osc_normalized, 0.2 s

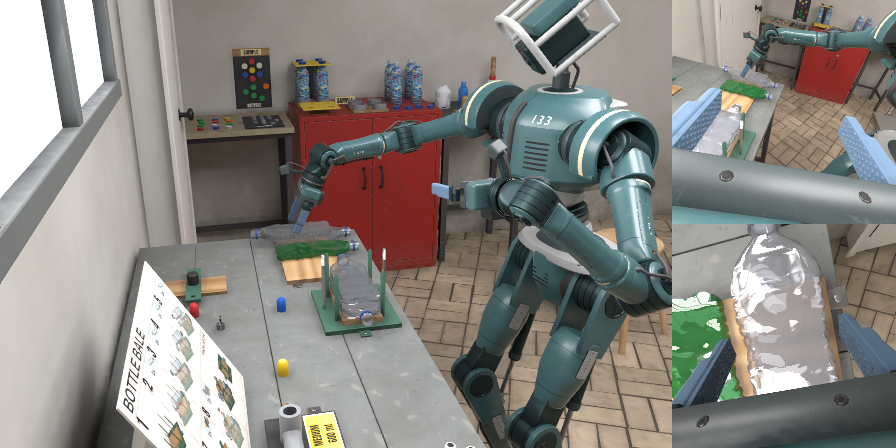R 548 -440 62, 42 -6 -91, -17 -99 -1, 97. L 407 216 343, -1 -99 -16, -100 2 -4, 110. Base. Camera 1054 1232 728, -33 -87 -36, -93 36 -2

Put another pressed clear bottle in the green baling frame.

[-0.009, 0.001, -0.053, 0.000, 0.000, 0.000, -0.76, 0.000, 0.000, 0.000, 0.000, 0.000, 0.000, -1.00, 0.000, 0.000, 0.000]
